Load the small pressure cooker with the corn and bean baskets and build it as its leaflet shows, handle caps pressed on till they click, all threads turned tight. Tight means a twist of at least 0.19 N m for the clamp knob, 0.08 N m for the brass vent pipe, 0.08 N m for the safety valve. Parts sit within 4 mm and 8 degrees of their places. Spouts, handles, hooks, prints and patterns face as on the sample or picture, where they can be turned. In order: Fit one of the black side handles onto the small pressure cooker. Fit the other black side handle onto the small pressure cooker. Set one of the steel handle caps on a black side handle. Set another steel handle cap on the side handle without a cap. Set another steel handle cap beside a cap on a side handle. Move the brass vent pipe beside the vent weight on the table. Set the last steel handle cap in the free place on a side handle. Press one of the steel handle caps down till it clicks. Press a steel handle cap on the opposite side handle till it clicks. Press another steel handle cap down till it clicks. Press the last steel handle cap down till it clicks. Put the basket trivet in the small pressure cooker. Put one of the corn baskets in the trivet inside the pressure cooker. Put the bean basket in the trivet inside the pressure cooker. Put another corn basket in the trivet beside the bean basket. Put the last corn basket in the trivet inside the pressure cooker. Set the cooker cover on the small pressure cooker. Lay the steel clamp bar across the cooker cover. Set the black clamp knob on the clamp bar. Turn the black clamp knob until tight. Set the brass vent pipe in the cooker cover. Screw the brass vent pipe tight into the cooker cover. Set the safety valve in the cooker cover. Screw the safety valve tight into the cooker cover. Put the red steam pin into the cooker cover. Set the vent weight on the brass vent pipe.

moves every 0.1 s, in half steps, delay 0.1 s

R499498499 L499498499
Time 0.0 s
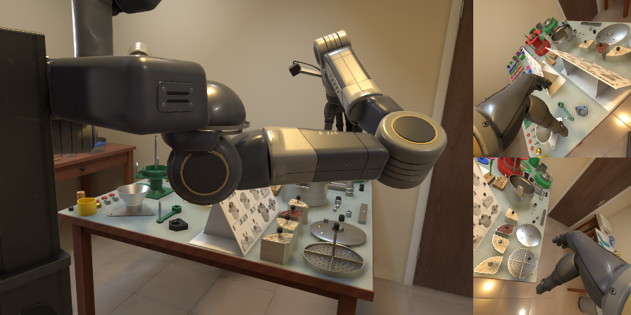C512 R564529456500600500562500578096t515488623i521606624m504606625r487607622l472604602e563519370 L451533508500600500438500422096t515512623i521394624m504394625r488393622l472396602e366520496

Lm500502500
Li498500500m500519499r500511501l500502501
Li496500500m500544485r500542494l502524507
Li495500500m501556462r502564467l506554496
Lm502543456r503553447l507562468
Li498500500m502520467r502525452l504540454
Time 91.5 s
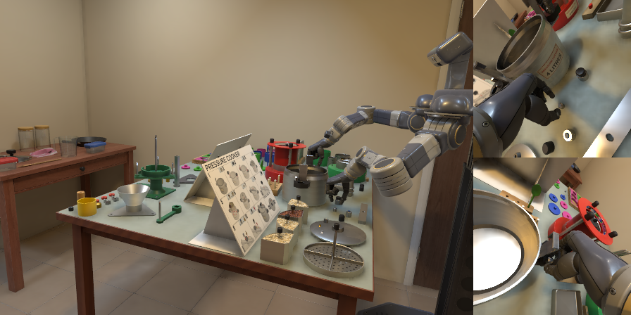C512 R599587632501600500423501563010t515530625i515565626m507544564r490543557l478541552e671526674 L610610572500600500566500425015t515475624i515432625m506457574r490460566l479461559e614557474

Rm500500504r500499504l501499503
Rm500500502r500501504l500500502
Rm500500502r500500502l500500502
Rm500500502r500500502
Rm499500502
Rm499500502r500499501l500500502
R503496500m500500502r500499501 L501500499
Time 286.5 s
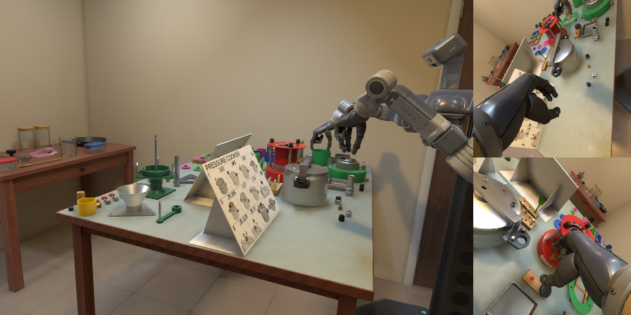C512 R611570659500600500401500513043t515507624i515586626m506544574r490540566l478539559e707523693 L595544509499600500531500405021t515471624i524435625m506435626r490460566l478461560e651537448

R545534582500490500500e572538492
R541550574500490500500e555542489
R531568556500490500500e538548488
R520586536500490500500e523554489
R511590517503490500500e510554490
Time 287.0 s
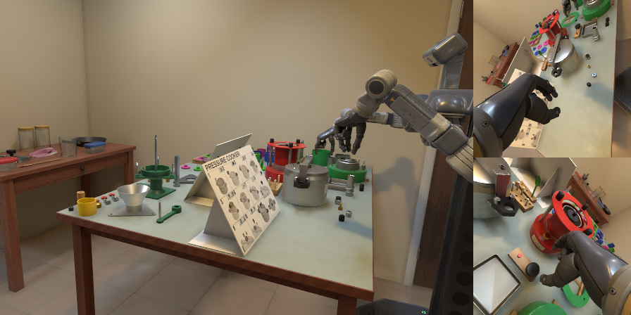C512 R622582680500600499400500504043t515507624i515586626m506544574r490540566l478539559e726534691 L595544509500600500531500405021t515471624i524435625m506435626r490460566l478461560e651537448

R504582504503492500500e500546492
R501558499e497532494
R501536499500498500500e497518497
R503516500
hold
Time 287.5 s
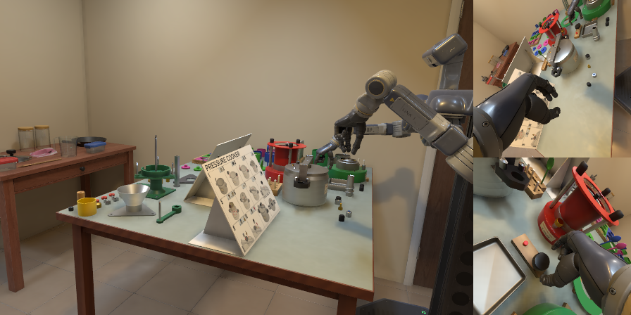C512 R624602683501600500400501498043t515507624i515586626m506544574r490540566l478539559e727545689 L594544509500600500531500405021t515471624i524435625m506435626r490460566l478461560e651538448

R501498499
hold
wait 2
L504500502
R501498499
hold
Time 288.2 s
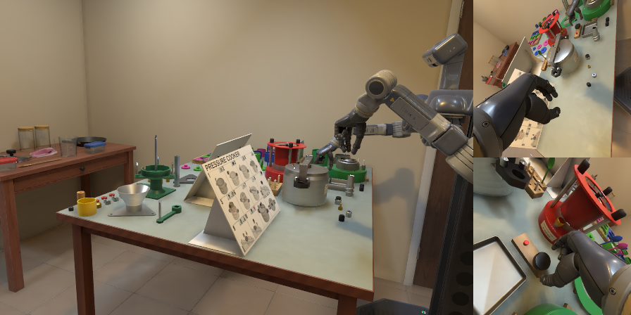C512 R624602683501600500400501497043t515507624i515586626m506544574r490540566l478539559e727545689 L595544510500600500531500405021t515471624i524435625m506435626r490460566l478461560e651538448

hold
R500506497
R497516494
R497530494
R499538496
R500532497500500503500
